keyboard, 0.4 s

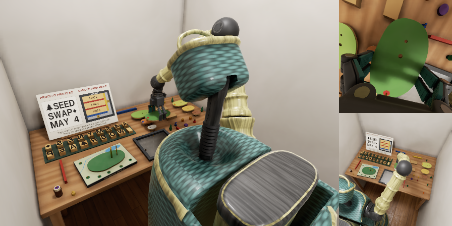R -50 646 1109, 0 100 1, 62 0 -79, 106. Base. Camera 740, 2 49 87, 100 -5 0

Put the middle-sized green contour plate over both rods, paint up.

> a60 r15 s90 q1 x13
